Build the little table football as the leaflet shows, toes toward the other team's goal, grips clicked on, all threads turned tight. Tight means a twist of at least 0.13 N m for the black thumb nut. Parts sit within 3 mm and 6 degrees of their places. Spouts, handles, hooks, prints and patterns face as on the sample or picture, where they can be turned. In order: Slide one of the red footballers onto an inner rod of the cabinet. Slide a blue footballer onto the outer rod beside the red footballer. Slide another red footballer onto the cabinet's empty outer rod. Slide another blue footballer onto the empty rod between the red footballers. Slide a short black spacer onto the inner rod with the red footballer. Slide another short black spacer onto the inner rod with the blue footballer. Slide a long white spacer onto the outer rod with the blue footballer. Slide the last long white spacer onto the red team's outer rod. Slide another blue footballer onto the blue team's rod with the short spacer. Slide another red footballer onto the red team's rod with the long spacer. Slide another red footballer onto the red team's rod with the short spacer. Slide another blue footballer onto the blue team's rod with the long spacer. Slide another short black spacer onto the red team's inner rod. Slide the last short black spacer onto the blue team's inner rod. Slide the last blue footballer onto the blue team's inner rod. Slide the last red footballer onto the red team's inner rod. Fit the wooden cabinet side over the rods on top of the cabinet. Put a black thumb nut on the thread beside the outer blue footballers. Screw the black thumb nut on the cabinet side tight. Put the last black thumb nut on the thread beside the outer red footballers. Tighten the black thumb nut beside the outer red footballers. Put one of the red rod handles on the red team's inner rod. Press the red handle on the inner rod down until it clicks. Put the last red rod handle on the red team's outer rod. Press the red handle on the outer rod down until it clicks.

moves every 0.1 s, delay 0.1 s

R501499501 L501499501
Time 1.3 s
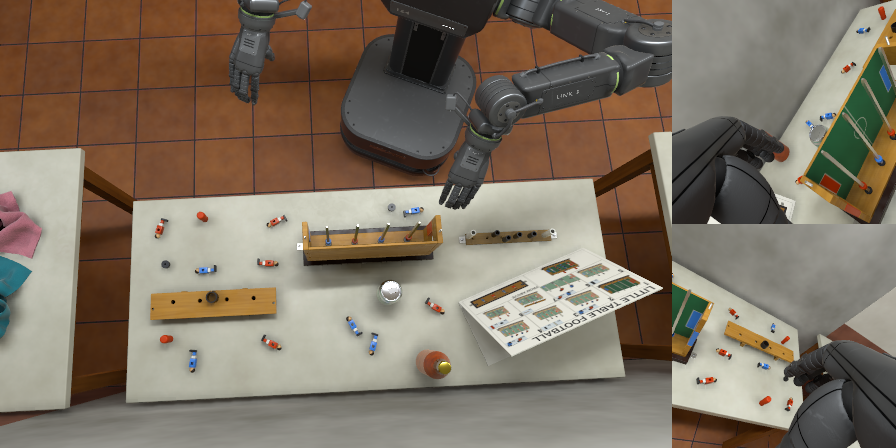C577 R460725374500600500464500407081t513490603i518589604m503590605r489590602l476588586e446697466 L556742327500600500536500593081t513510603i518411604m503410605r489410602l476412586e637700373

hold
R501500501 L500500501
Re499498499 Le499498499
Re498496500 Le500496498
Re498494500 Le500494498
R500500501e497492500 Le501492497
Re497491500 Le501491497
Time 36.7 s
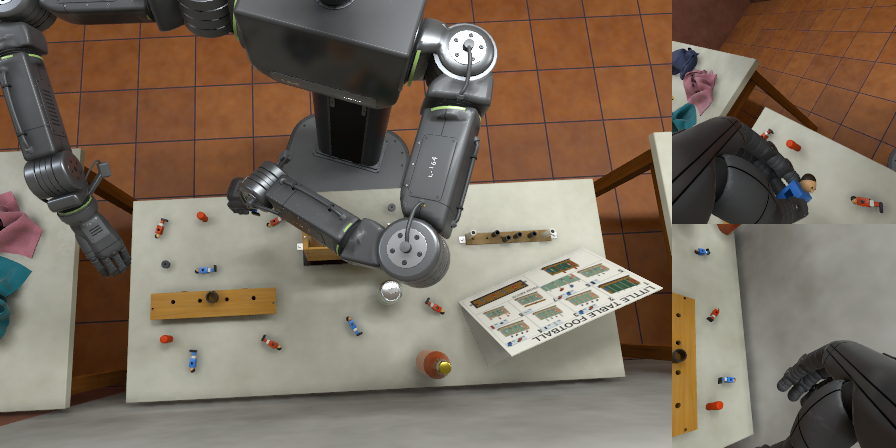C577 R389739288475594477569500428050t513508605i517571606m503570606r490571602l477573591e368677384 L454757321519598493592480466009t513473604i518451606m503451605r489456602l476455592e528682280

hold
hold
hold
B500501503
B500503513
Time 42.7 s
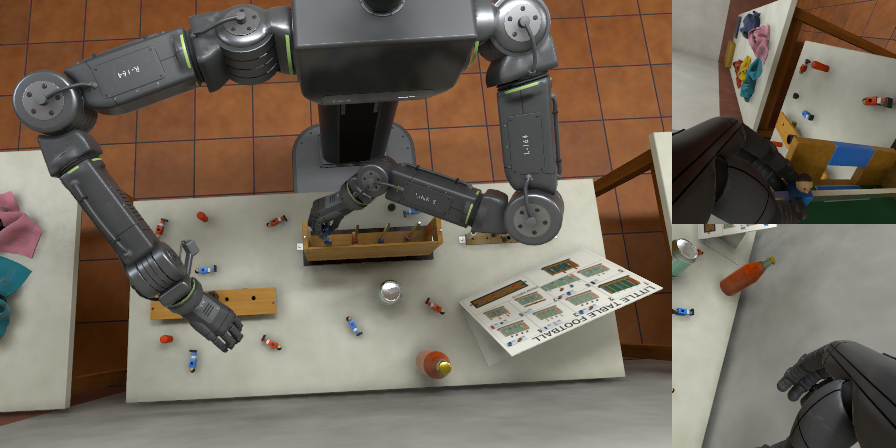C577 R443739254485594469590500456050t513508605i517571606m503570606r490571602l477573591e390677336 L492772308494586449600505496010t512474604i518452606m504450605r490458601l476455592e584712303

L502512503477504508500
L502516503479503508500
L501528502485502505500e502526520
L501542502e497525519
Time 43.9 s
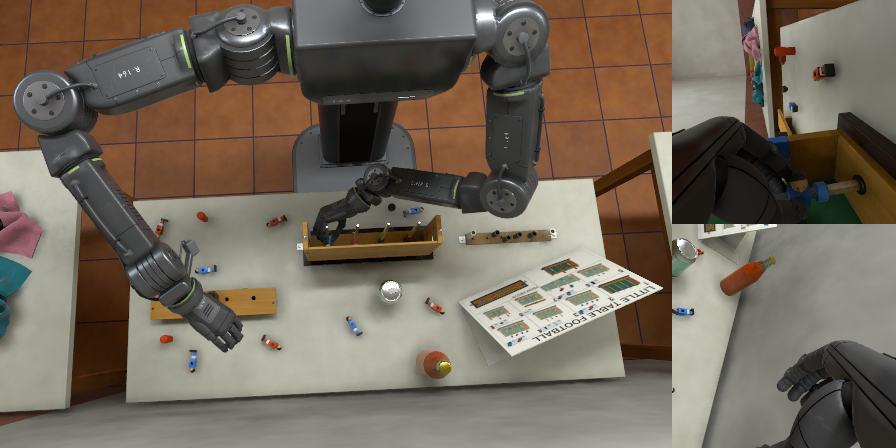C577 R443739253485594469590500456050t513508605i517571606m503570606r490571602l477573591e390677336 L492805309482563425598514488010t512474605i518452605m504451605r490457602l476455592e582737322

hold
hold
L500499501
Lt504489497i499508497
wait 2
R501501501500504499500m500498500r500498500l500497500 L501500501501500500500t504490498i499506498
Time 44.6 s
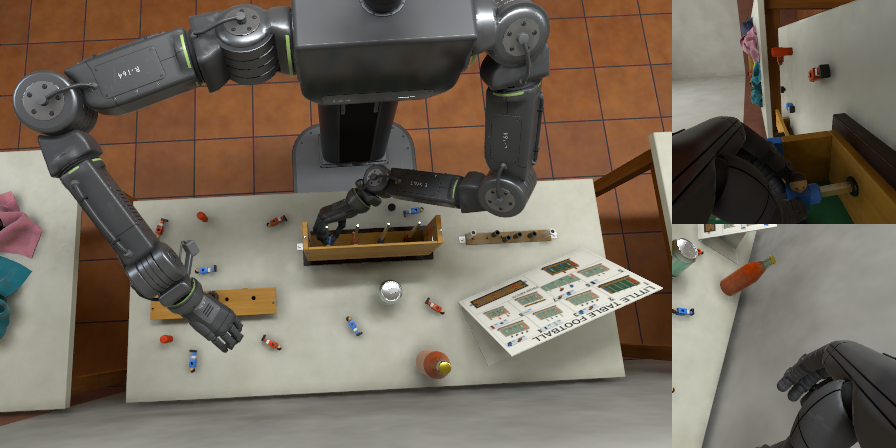C577 R443739253485594469590500456050t513508605i517571606m503570606r490571602l477573591e390677336 L492805309482563425598514488010t512474605i518452605m504451605r490457602l476455592e582737322

R502504500501509498500t500504500i500496500m500497500r500496500l500496500 L500500501502500500500t502496499i500503499m500501500
R504511499502516497500 Lt500501500i500499500m500499500
R506517498503520496500 Lr500499500l500499500
R507523497503523496500t500504499m500498499 L501500500t500501500i500498500m500498500r500497500l500497500
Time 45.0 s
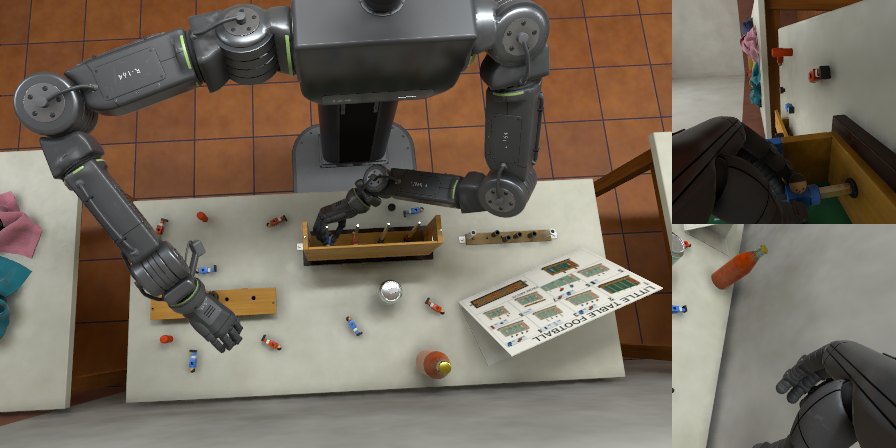C577 R443742253483595474582499443043t513511605i517567606m503567606r490567602l477569591e391678335 L492805309482565426598514488013t512476605i518451606m504450605r490457602l476455592e582736322

R508527496503524496500t500501500m500499500 L501499501t500502500i500497500m500497500r500496500l500496500
R508529495502525496500 L501496506499500500500t501504500i500495500m500495500r500494500l500494500
R509531495502525495500 L500491513498500501500t501509499i500488500m500490500r500487500l500487500
R510533495502525495500t500499500 L500485522t501512500i500484500m500485501r500483500l500481500e508506511
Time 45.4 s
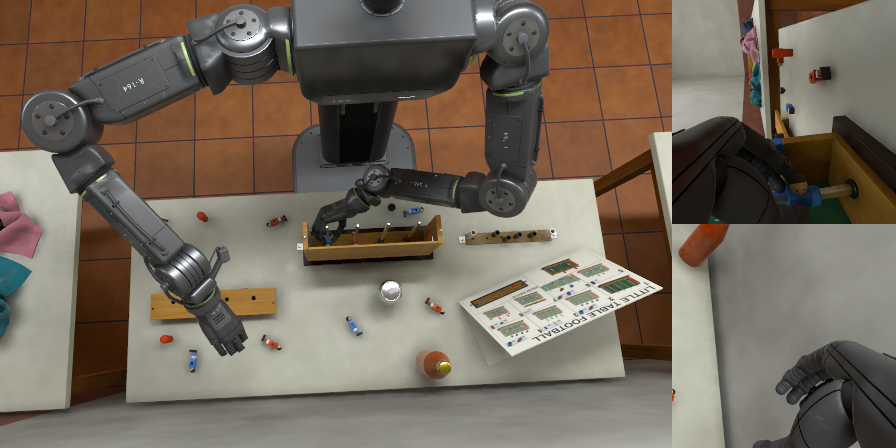C577 R445752252482597482564498423042t513512605i517567606m503567606r490567602l477569591e393681329 L492805310482564425598514488023t512480605i518445606m504445605r490450602l476447592e582737322

R510534495502524495500 L499479530498500501500t500512500i500484500m500485501r500481500e510508514
R511536494502524495500 L500472537495501500500t500508500m500490500r500486500l500487500
R510537493501525495500 L501466543491502501500r500491500l501493500
R510538493501525495500 L506459543485502501500e513510520
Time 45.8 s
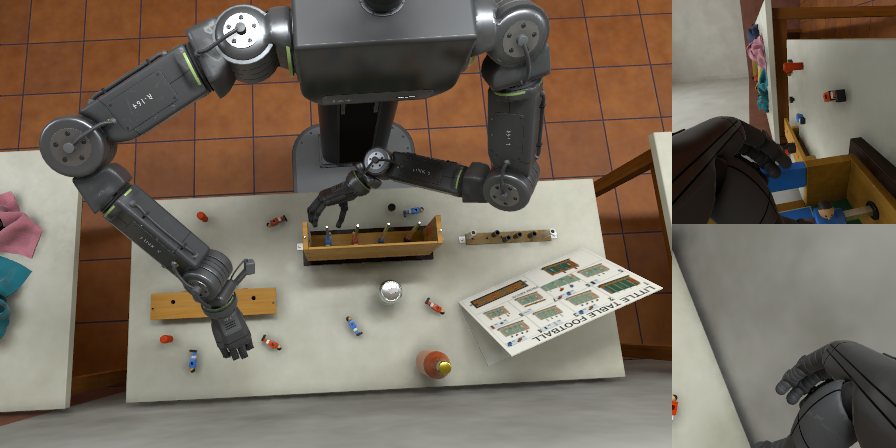C577 R448764249483598490540497408042t513512605i517567606m503567606r490567602l477569591e398687322 L491796321481561423598514487049t512492605i518430606m504430605r490430602l476428592e585739327

R510539494501525495500 L512452539480503501500e520510525
R511539494501525495500 L521447525477502501500e532506528
R511540494501525495500 L530445510476501501500e539497523
R511541493500524495500 L538448494477498500500e546489521
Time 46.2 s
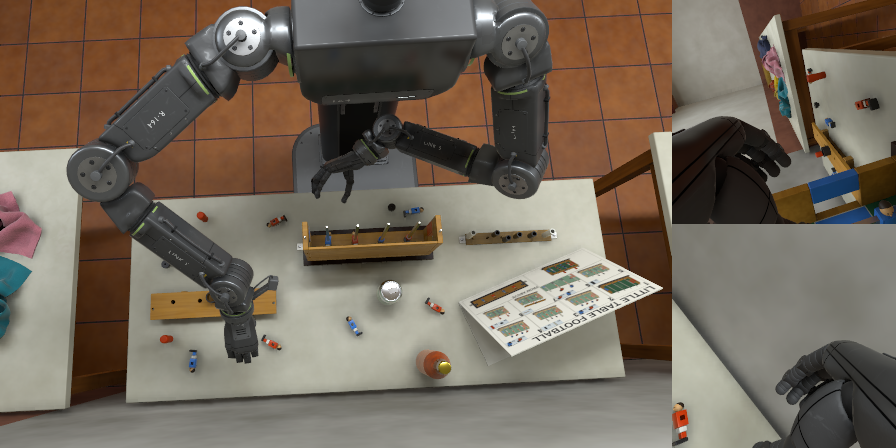C577 R452778247487599496512497401042t513512605i517567606m503567606r490567602l477569591e405697315 L496779330478542412598511481050t512492604i518429606m504430605r490429602l477427592e594741335

R511542493500524494500 L544452482479496500500e548481514
R510543493500524494500 L547458472482494499500e547474507
R509544493500525494500 L549462466484493499500e545468500
R509545494500525494500 L550466462487493499500
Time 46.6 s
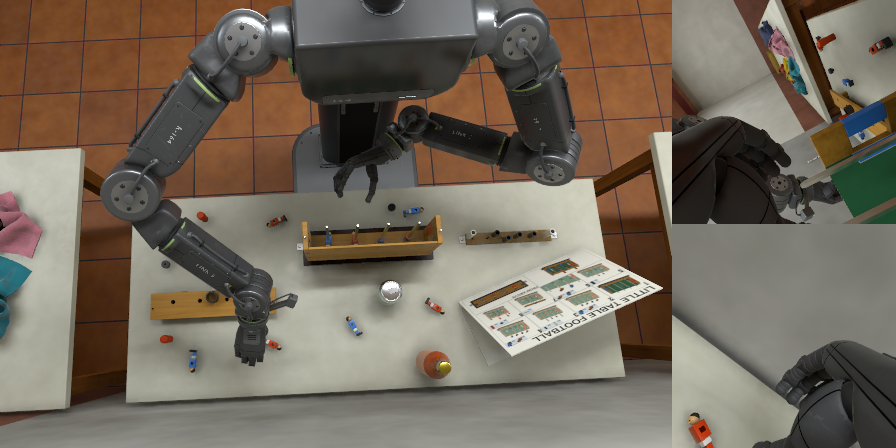C577 R455792245493600499484498401042t513512605i517567606m503567606r490567602l477569591e414707310 L511764323483523404599506484050t512492604i518429606m504430605r490429602l477427592e610734338

R509545495500524495500 L551469460490492499500
R506538497500520496500e531527493 L552472459492491499500
R504529498499515497500e524519495 L553474459494490499500
R501517500499509498500 L553477459495490499500
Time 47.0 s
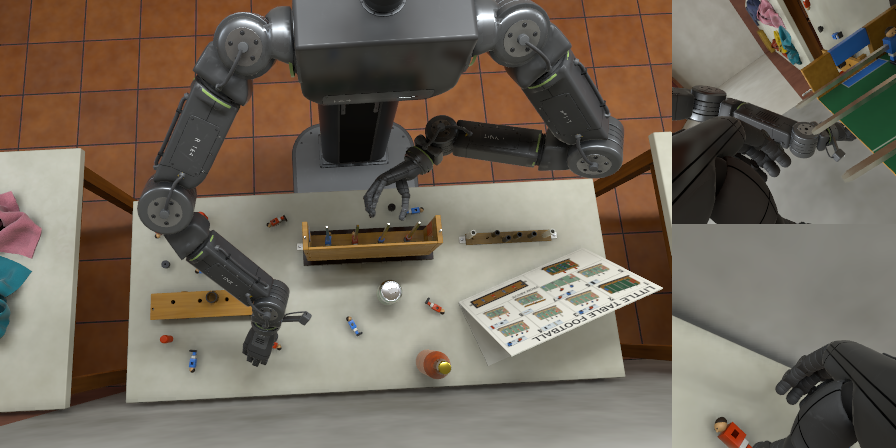C577 R458806243499600501461500408042t513512605i517567606m503567606r490567602l477569591e424717308 L529755309492514401600504493050t512492604i518429606m504430605r490429602l477427592e624720339

L553478459497489499500
L553480459499489499500
L554481459500488500500e526460518
L556483460502488500500e522461519
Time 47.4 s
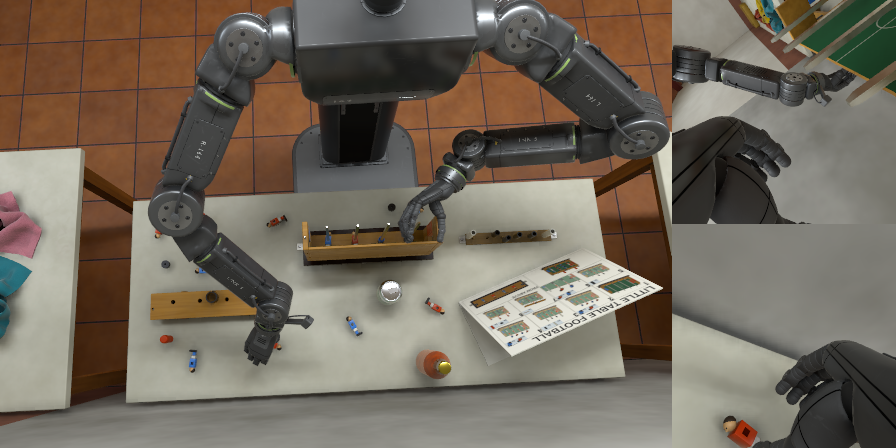C577 R458808243500600500457500410042t513512605i517567606m503567606r490567602l477569591e426718308 L547748295504512401600503505050t512492604i518429606m504430605r490429602l477427592e634707345

L557484461504487501500
L557486462506487501500
L558487463507486502500
L559488464509485503500
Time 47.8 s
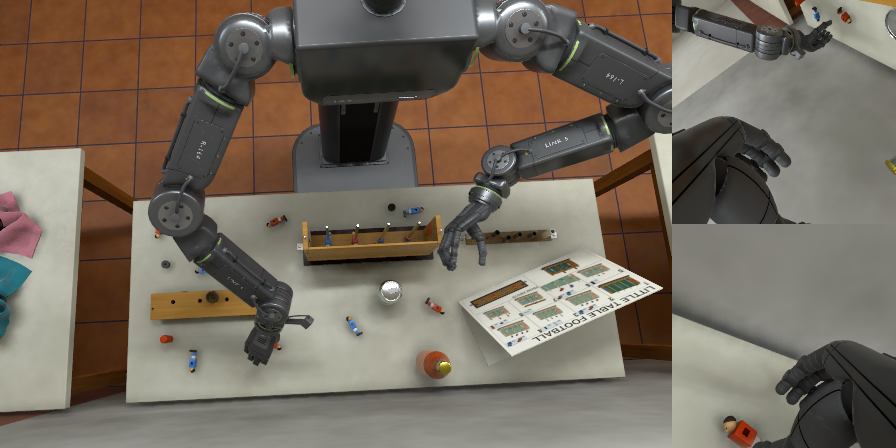C577 R458808243500600500458500409042t513512605i517567606m503567606r490567602l477569591e426718308 L566743282518518403598503519050t512492604i518429606m504430605r490429602l477427592e640695353

L560488465511484504500
L558489468514484505500
L556490471516484505500
L550492476518485506500
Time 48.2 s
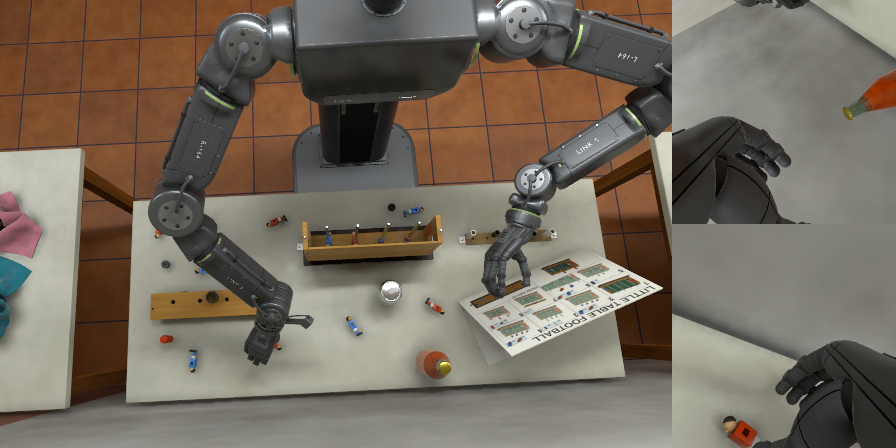C577 R458808243500600500458500409042t513512605i517567606m503567606r490567602l477569591e426718308 L586741271534533412593503537050t512492604i518429606m504430605r490429602l477427592e643688360

L544494480519486507500
L535495485519487509500
L525496490519488509500
L515496494517491508500
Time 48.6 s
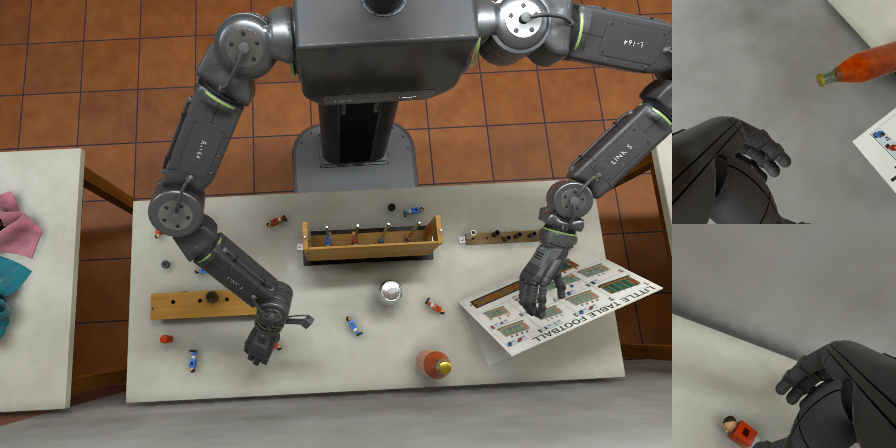C577 R458808243500600500458500409042t513512605i517567606m503567606r490567602l477569591e426718308 L599740265542551425587502550050t512492604i518429606m504430605r490429602l477427592e643685362

L508497497513494506500
L502498500508497504500
L500499501504498502500
hold
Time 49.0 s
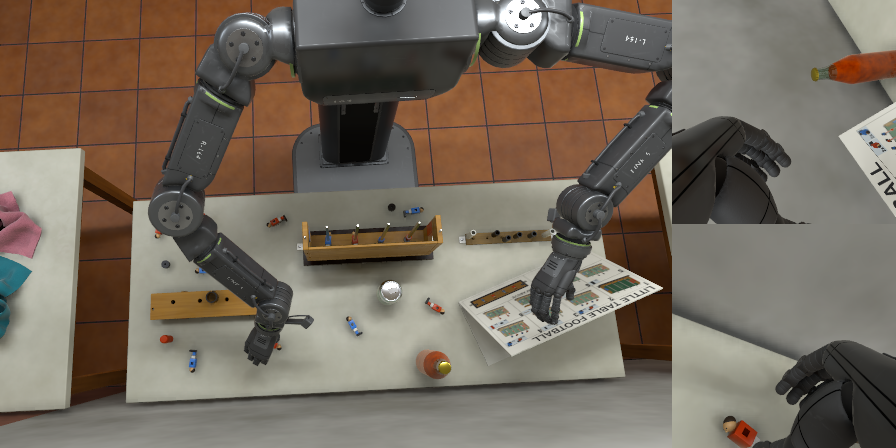C577 R458808243500600500458500409042t513512605i517567606m503567606r490567602l477569591e426718308 L602739264542564436583500555050t512492604i518429606m504430605r490429602l477427592e643683361

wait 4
R499500500
L498500501
hold
hold
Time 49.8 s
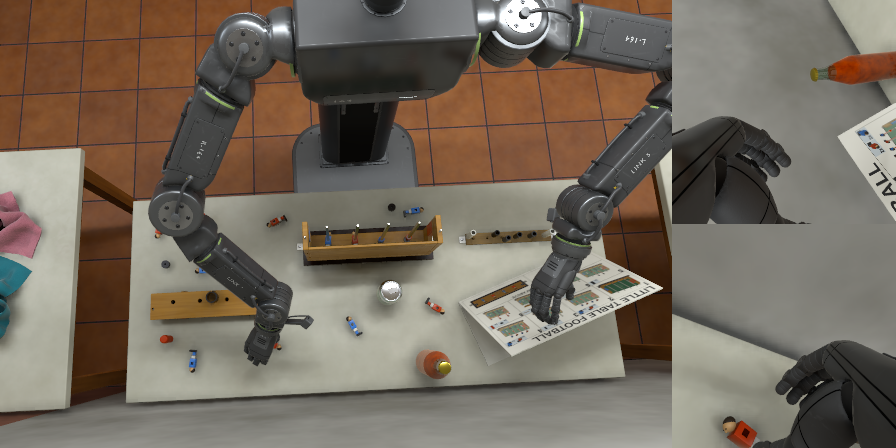C577 R458808243500600500458500409042t513512605i517567606m503567606r490567602l477569591e426718308 L602740264543565437583500556050t512492604i518429606m504430605r490429602l477427592e643683361

hold
R500509501t500503500i500497500m500497500r500497500l500496500
R500519502500499499500t500505500i500495500m500495500r500495500l500494500
R500528502t500505500i500494500m500494500r500495500l500494500
R500531502t500505500i500494500m500494500r500495500l500494500 L500499501
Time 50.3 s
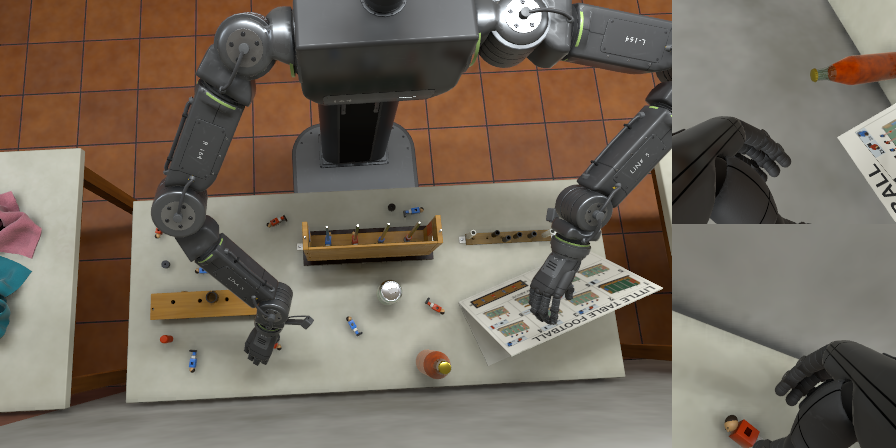C577 R458810243500600500458500409038t513514605i517564606m503564606r490565602l477565592e427719308 L601740264543565437583500556050t512492604i518429606m504430605r490429602l477427592e643683361

R500528502t500505500i500493500m500494500r500495500l500495500
R500522502t500505500i500493500m500494500r500494500l500495500
R500513502t500505500i500493500m500494500r500494500l500495500
Rt500505500i500493500m500494500r500494500l500495500
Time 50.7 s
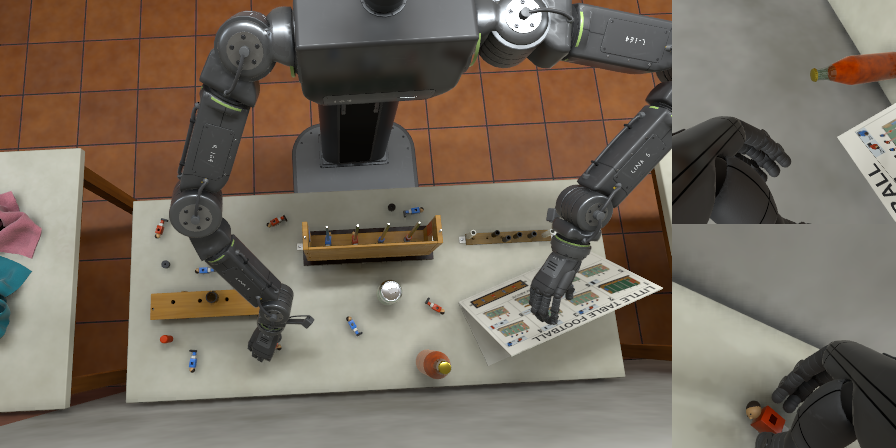C577 R458820243500600500458500409024t513520605i517556606m503557606r490558602l477559592e433725309 L602740264543565437583500556050t512492604i518429606m504430605r490429602l477427592e643683361

Rt500505500i500493500m500494500r500494500l500495500
Rt500506500i500493500m500494500r500494500l500495500
Rt500506499i500493499m500494499r500494500l500495500
Rt500503499i500496499m500499499r500493500l500494500
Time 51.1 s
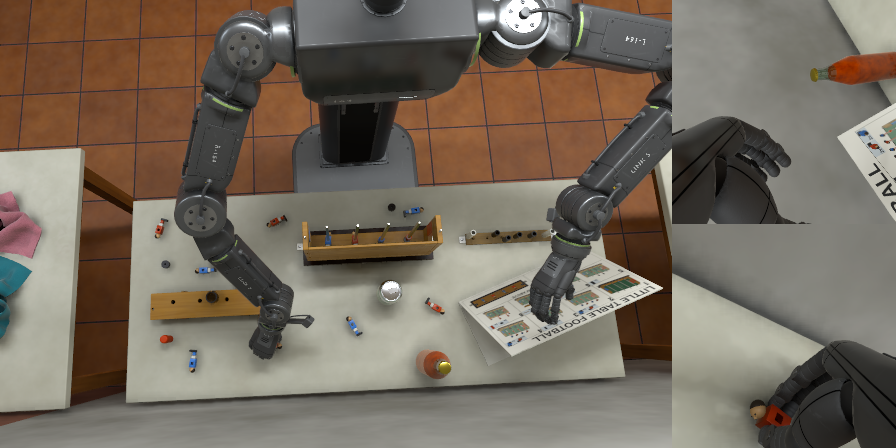C577 R458821243500600500458500409012t513525605i518548606m503549606r490550603l477552592e434726309 L602740264543565437583500556050t512492604i518429606m504430605r490429602l477427592e643683361

Rt501511496i500494497m500498498r500493500l500492500
Rt501519494i499491496m500497498l500494500
Rt502523492i499489495m500495498r500496498
Rt501521492i499488495r500495498
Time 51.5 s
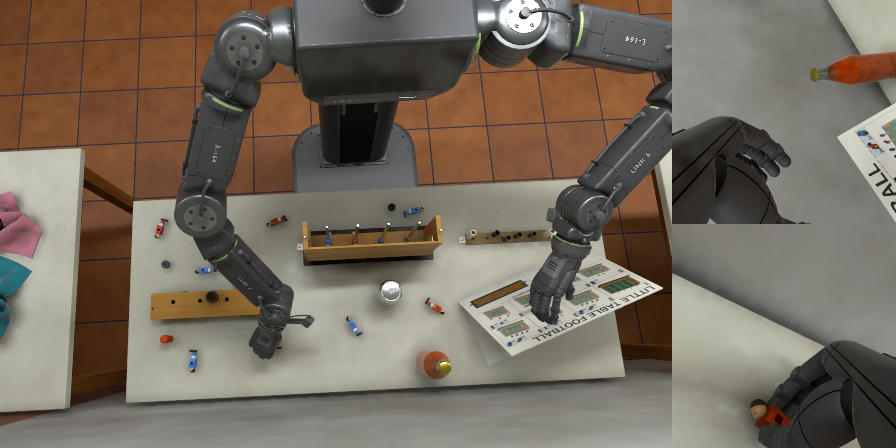C577 R458821243500600500458500409010t513526605i517548606m503548605r489544603l476544592e434726309 L602740264543565437583500556050t512492604i518429606m504430605r490429602l477427592e643683361

Ri500487495
Rt500520493r501497499
R500496500r501496498
R500491500
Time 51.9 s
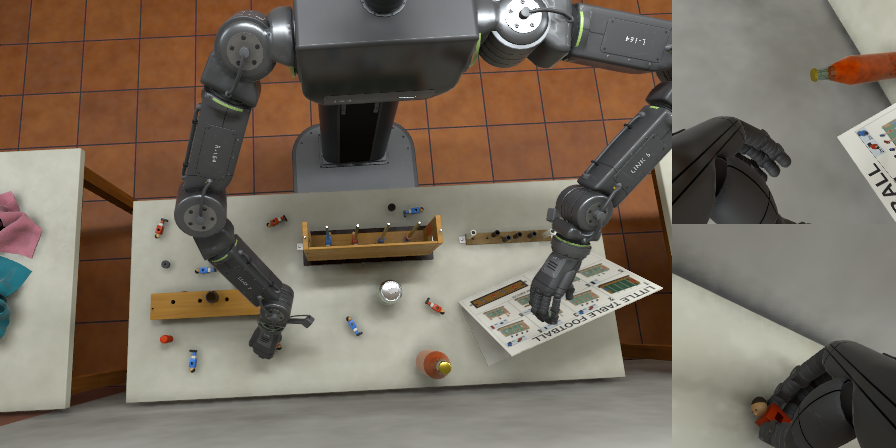C577 R458821243500600500458500409009t514526604i519548606m503548605r489543603l477543592e434726309 L602740264543565437583500556050t512492604i518429606m504430605r490429602l477427592e643683361

R503483503501496500500
R509476507502489500500e481482496
R517468514503482501500e476476496
R526463519504478501500e476474496
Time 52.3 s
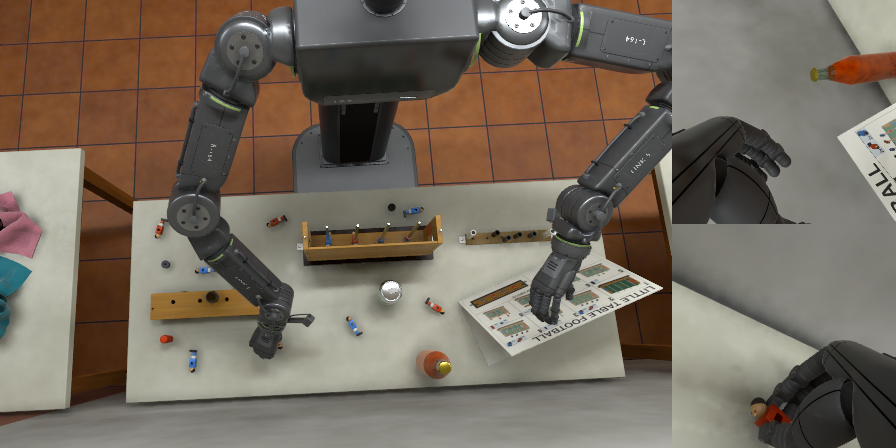C577 R459817244500600501462501407009t514526605i519548606m503548605r489543603l477543592e430723309 L602740264543565437583500556050t512492604i518429606m504430605r490429602l477427592e643683361

R532460525504476501500e477474497
R537459528503476501500e481476497
R539459531503475501500e485477496
R541459532502475501500e489479495
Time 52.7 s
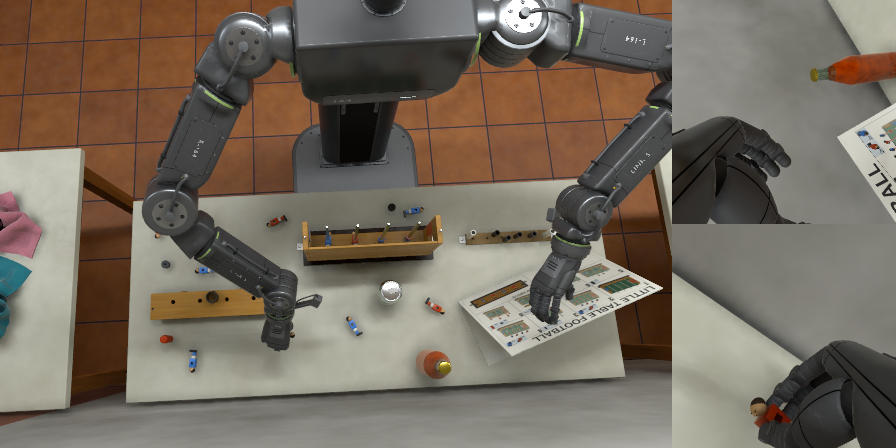C577 R468805251498600504487504401009t514526605i519548606m503548605r489543603l477543592e422715308 L602740264543565437583500556050t512492604i518429606m504430605r490429602l477427592e643683361

R541460533502475501500e493480494
R542461533502476501500
R542462533502476501500
R542463533501475501500
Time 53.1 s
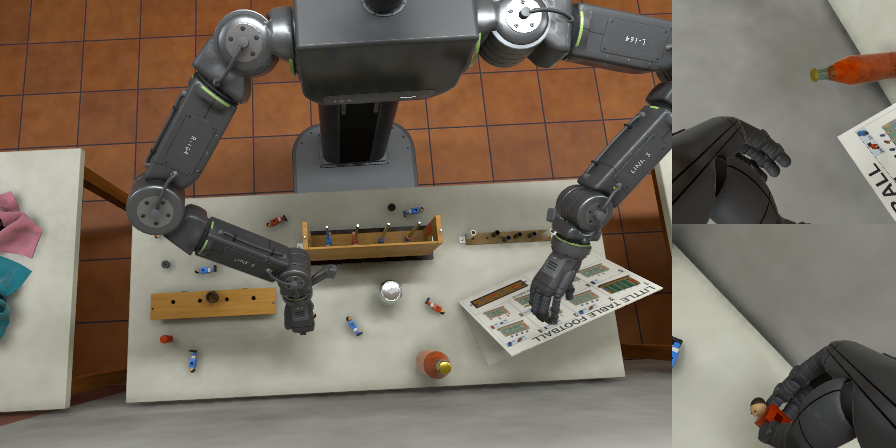C577 R482792261495600505514506401009t514526605i519548606m503548605r489543603l477543592e419708306 L602740264543565437583500556050t512492604i518429606m504430605r490429602l477427592e643683361

R542465533501475500500
R542466533500475500500t499520493i498487495r501496498e509485487
R541468533500475500500e513485485
R540469533500475500500
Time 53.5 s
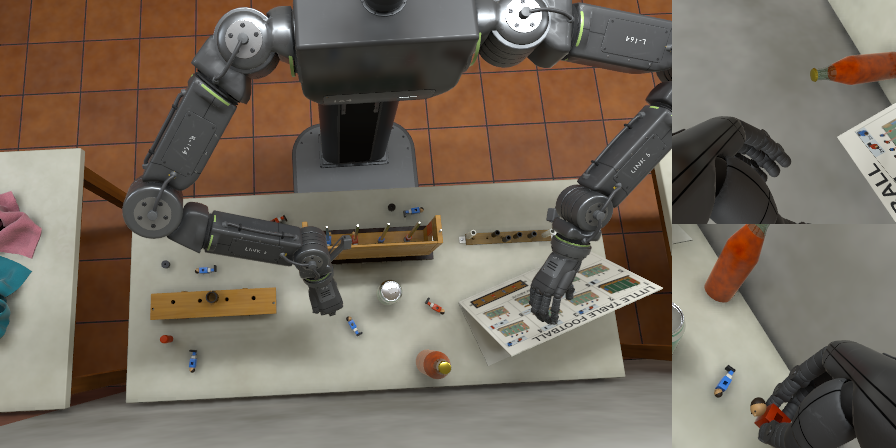C577 R496780272493600504541507409009t514526605i519548606m503548605r489543602l477543592e420704303 L602740264543565437583500556050t512492604i518429606m504430605r490429602l477427592e643683361

R539471533500475500500
R538473532500476500500
R537475532500476500500
R537476531500476499500e524485484
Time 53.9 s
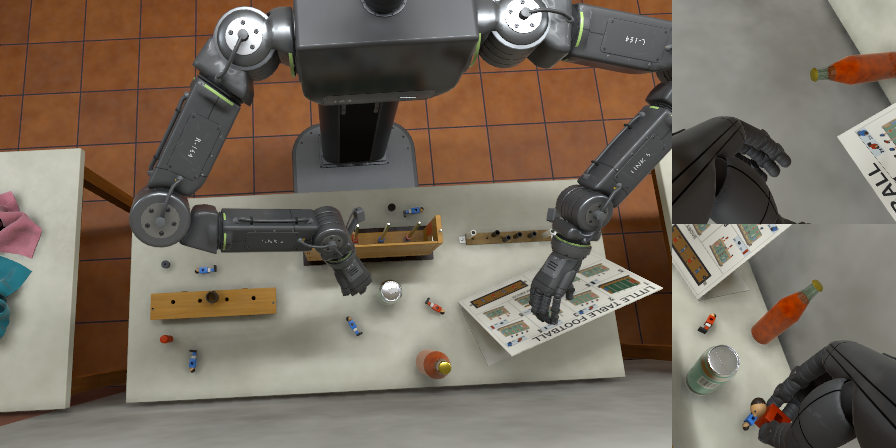C577 R509770282492600501565506424009t514526605i518548606m503548605r489543602l477543592e426699299 L602740264543565437583500556050t512492604i518429606m504430605r490429602l477427592e643683361

R536478530500475499500e525486485
R534480530500475499500t498520493m501497499e525486486
R533482529500476498500e525486487
R531484528500476498500e526486488
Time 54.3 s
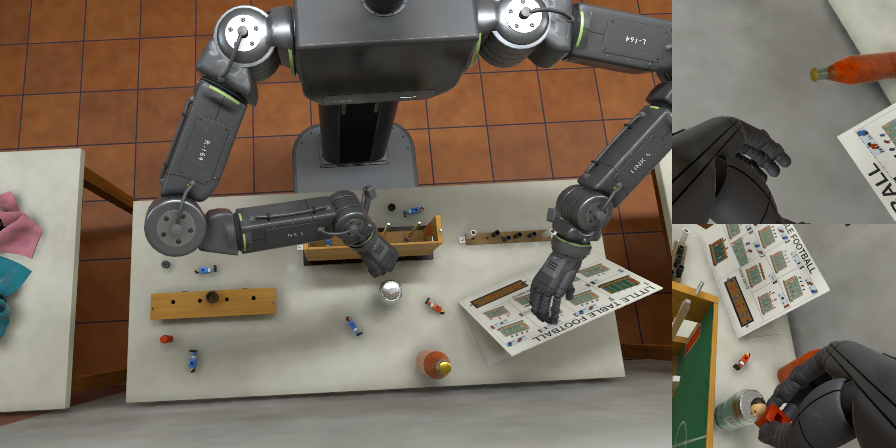C577 R521763292492600499583506445009t514526605i518548606m503548605r489543602l477543592e434695294 L602740264543565437583500556050t512492604i518429606m504430605r490429602l477427592e643683361

R530486527500476498500
R529488526500476498500
R527491525500476497500
R525494523501476497500
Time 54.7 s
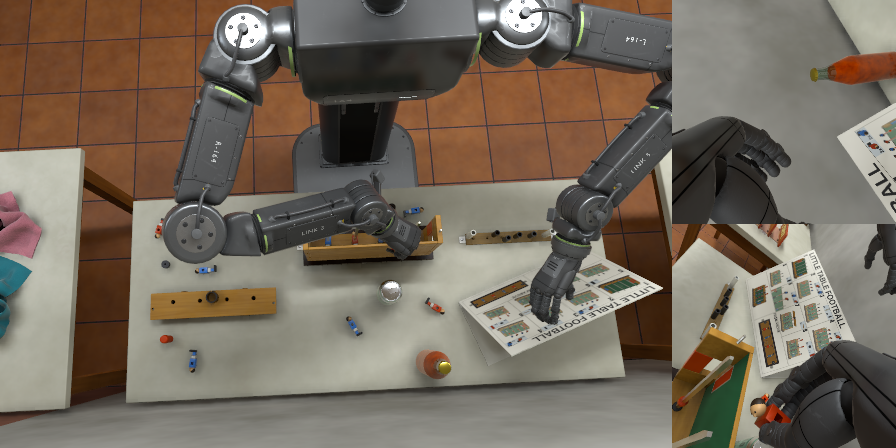C577 R533758302495600496596504473009t513526605i518547606m504548605r489543602l477543592e444690289 L602740264543565437583500556050t512492604i518429606m504430605r490429602l477427592e643683361

R522498521501476496500
R519501519502476496500
R515504515502478496500
R509506511502482496500
